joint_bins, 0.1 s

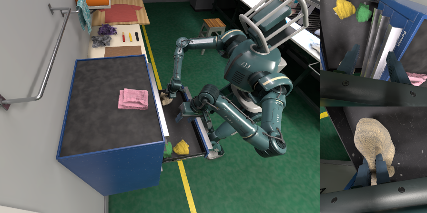R joints 80 23 -112 92 67 -87 76, 452 -165 703, 9 -41 -91, 1 91 -41, 10. L joints 91 56 -66 98 91 -98 -49, 501 271 1017, 25 -15 -96, 97 0 25, 52. Torso joints 305. Base. Camera 712 651 1639, -15 -60 -79, -98 19 4

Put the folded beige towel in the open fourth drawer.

125 122 127 122 127 126 129 3 128 128 128 128 128 128 128 120 128 128 128 128
